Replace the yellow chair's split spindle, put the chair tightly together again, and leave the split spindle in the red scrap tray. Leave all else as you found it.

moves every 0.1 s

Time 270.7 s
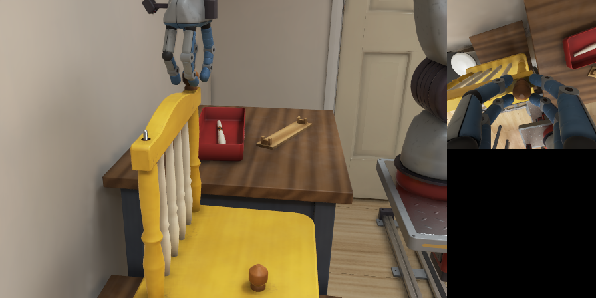C521 R485546462500600500528500596025t518479647i518521647m482521646r482479647e574452465

R500500500500441500500
R500500500500441500500
R500501500500442500500
R500500500500442501500
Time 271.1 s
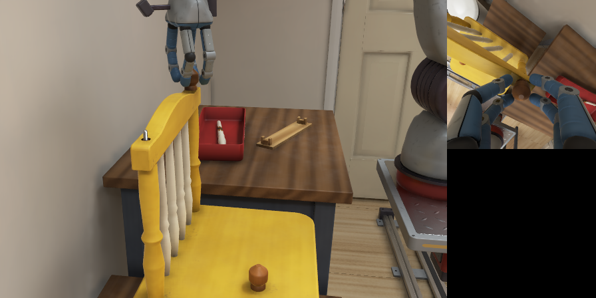C521 R485546462500600500447500585025t518479647i518521647m482521646r482479647e574452465

R500500500500441501500
R500499500500441500500
R500500500500441500500
R500500500500442500500
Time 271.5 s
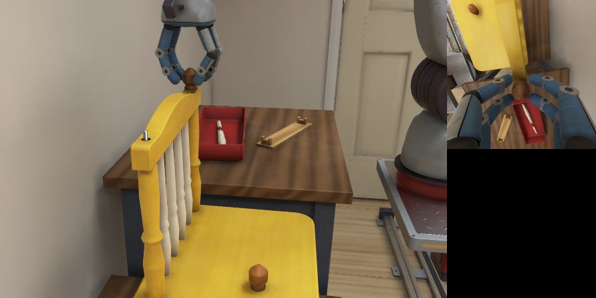C521 R485546462500600500401500517025t518479647i518521647m482521646r482479647e575452465

R500500500500442500500
R500500500500441500500
R500500500500441500500
R500500500500441500500
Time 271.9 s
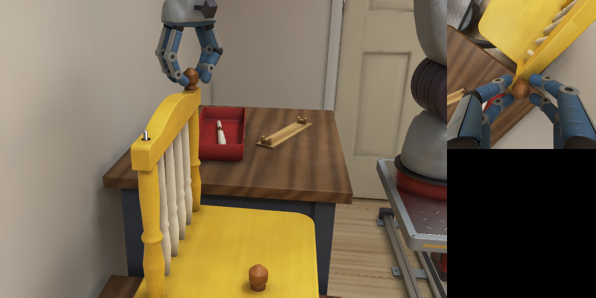C521 R485546462500600500421500438025t518479647i518521647m482521646r482479647e575452465

R500500500500441500500
R500500500500441501500t500503500i500497500m500497500r500504500
R500500500500442501500t500505500i500495500m500495500r500505500
R500500500500442500500t500505500i500495500r500505500
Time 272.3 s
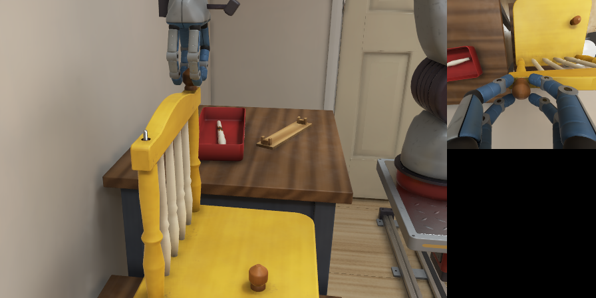C521 R485546462499600500493500400020t518482647i518518647m482518646r482482647e575452465

R500500500500441500500t500505500i500495500m500495500r500505500
R500500500500441500500t500505500i500495500m500495500r500505500
R500500500500441501500t500505500i500495500m500495500r500505500
R500500500500442501500t500502500i500495500m500495500r500505500
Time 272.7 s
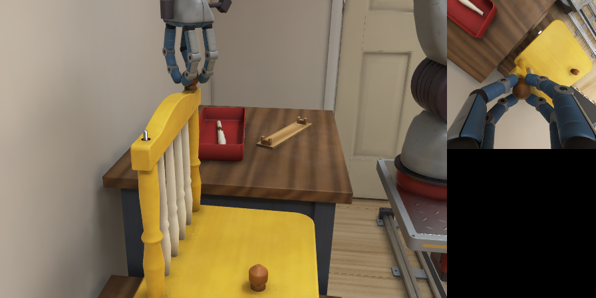C521 R485546462500600500569500428009t518488647i518513647m482513647r482488647e574452465

R500500500500442501500t500499500i500500499m500495500r500505500
R500500500501454500500m500495500r500501500
R500500500501476500500m500494500
R500500500500505500500t500502499i500498499m500499499r500503499
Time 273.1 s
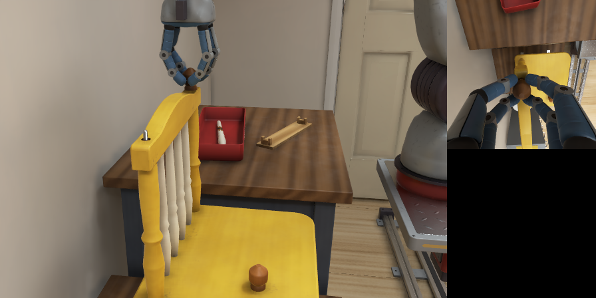C521 R485546462500600500598500482011t519487647i518514646m482508647r482490647e575452465

R500500501500533500500t500506498i500492498m500495497r500508497
R500500501500550500500t500509497i500488496m500490495r500513495
R500500500500555500500i500488495m500488494r500512494
R500500500500555500500t500508497i500488495m500487494r500513494
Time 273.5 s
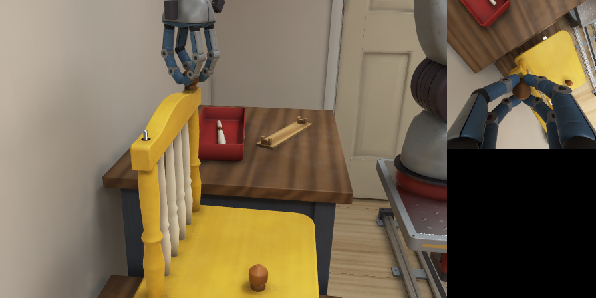C521 R485546462500600500578500438004t519490646i518511646m482508646r482493646e575452465

R500500500500555499500i500488495m500487494
R500499500500555499500
R500499500500555500500
R500499500500555500500
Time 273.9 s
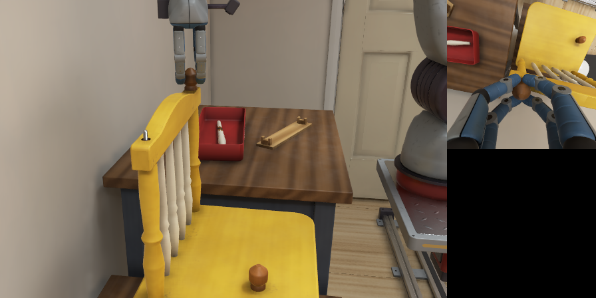C521 R485546462500600500502500400002t519492646i518510645m482507646r482493646e574452465

R500499500500555500500
R500499500500555500500
R500499500500555500500
R500499500499555500500
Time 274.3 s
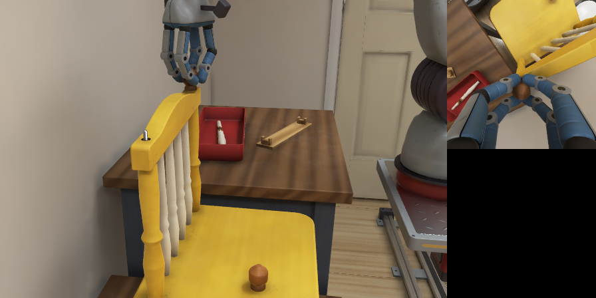C521 R485546462500600500431500428001t519492646i518509645m482507646r482493646e574452465

R500499500499555500500
R500499500500555500500
R500499500500555500500
R500499499500555500500
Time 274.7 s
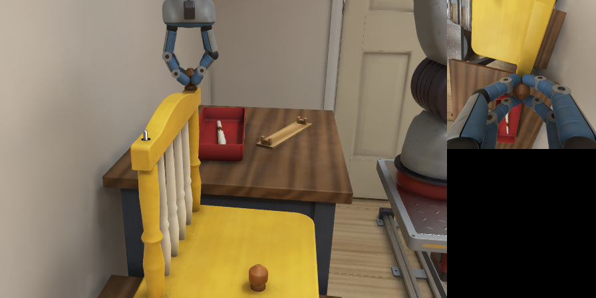C521 R485546462500600500400500498001t519492646i518509645m482507646r482493646e575452465

R500499499500555500500
R500499499500555500500
R499499499500555500500
R499499499499555500500
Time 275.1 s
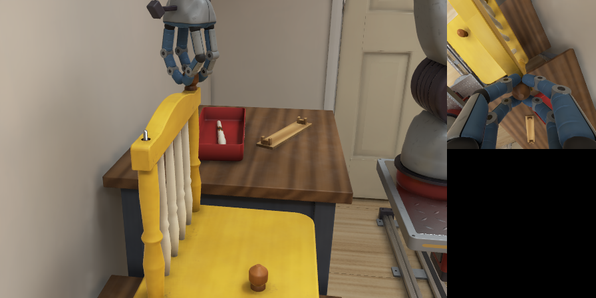C521 R485546462500600500428500569001t519492646i518509645m482507646r482493646e574452465

R499499499499555500500
R499499499500555500500
R499499499500555500500
R499499499500555500500
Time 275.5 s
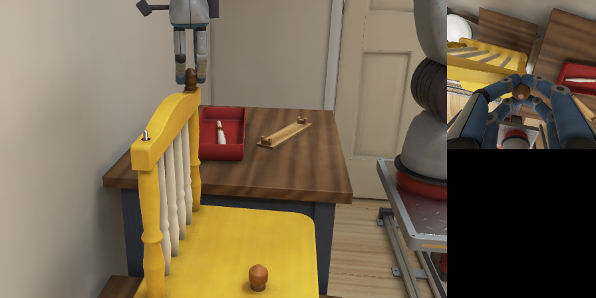C521 R485546462500600500497500600000t520492645i518507645m482508646r482496645e574452465

R499499499500555500500
R499498499500544500500
R499498499500524500500t499507497i500492496m500485494r500509495
hold
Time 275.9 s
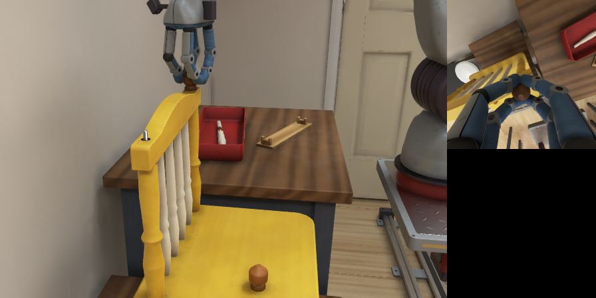C521 R485546462500600500552500586000t520492646i518505644m482509647r482499645e574452465

hold
hold
R499498499500493501500t499506498i500495498m500486494r500506497
R499498500500487501500t499499499i500503500m500496497r500496499
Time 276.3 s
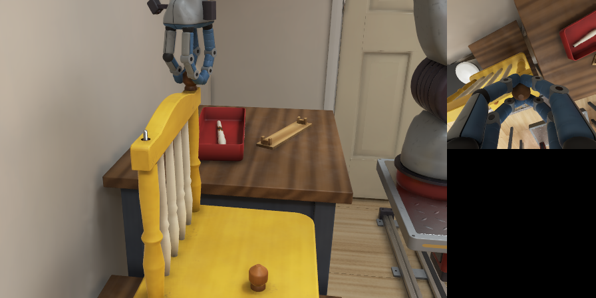C521 R485546462500600500552500586000t519492646i518505644m482509647r482499645e575452465

R499498500500489500500t499490501i500512502m500507500r500485502
Rt499488501i500514502m500511500r500482502
R498498499t499488501i500514502r500481502
Rt499494500i500508501r500485501
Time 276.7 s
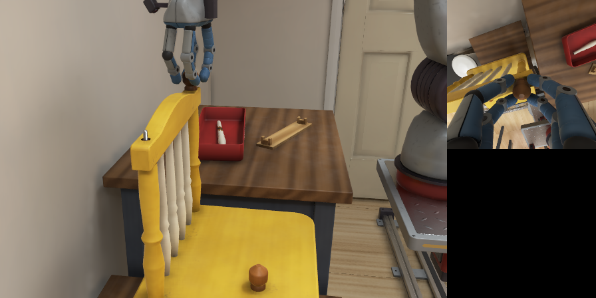C521 R485546462500600500541500591022t519480646i518519647m482518647r482482646e575452465

Rt500499500i500502500m500503500r500495500
Rr500501500
hold
R500500501
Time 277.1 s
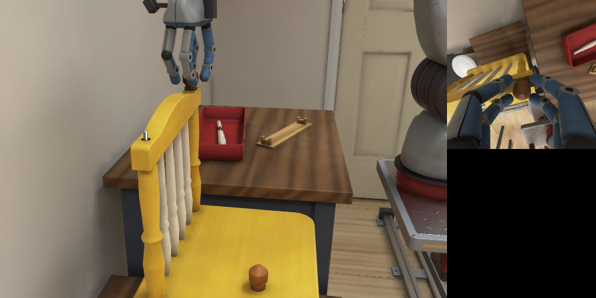C521 R485546462500600500541500591026t519479646i518521647m482520647r482478646e574452465

hold
hold
hold
R500500500500477500500
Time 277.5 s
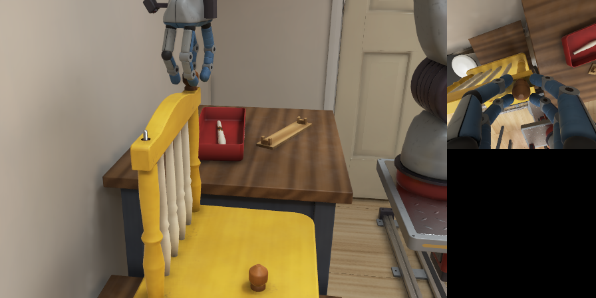C521 R485546462500600500539500592026t519479646i518521647m482521647r482479646e574452465

R500500500500454500500
R500500500500442501500
R500500500500441501500
R500500500500441500500
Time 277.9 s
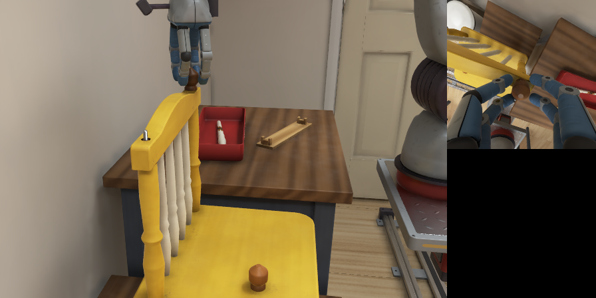C521 R485546462499600500460500591026t519479646i518521647m482521647r482479646e575452465

R500501500500441500500
R500500500500441500500
R500500500500442500500
R500500500500442500500
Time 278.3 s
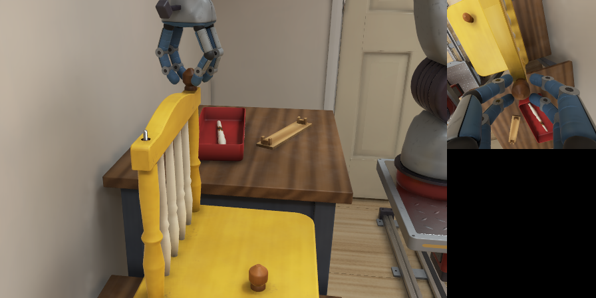C521 R485546462500600500405500532026t519479646i518521647m482521647r482479646e574452465

R500500500500441500500
R500500500500441500500
R500499500500445500500
R500494500500462500500
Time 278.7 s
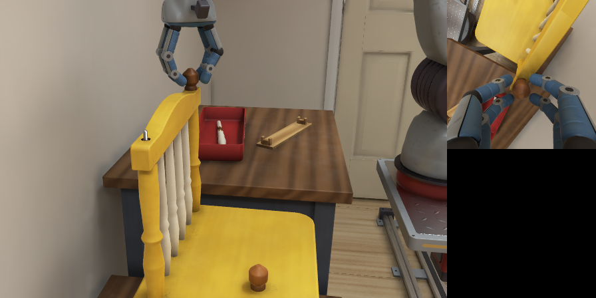C521 R485546462500600500411500454026t519479646i518521647m482521647r482479646e574452465

R500488499500480500500
R501480497500486500500
R505476493500485500500
R513483482500483500500
